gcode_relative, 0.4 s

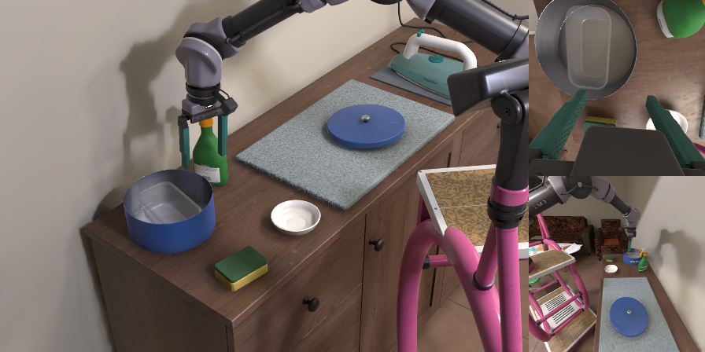R 463 613 180, -5 8 -100, 55 -83 -9, 80. Camera -858 542 1079, 81 -3 -59, -7 -100 -4

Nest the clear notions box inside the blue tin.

G91 G1 X-3.0 Y-9.9 Z3.1 A0.2 B-0.2 C0.0 S80.0
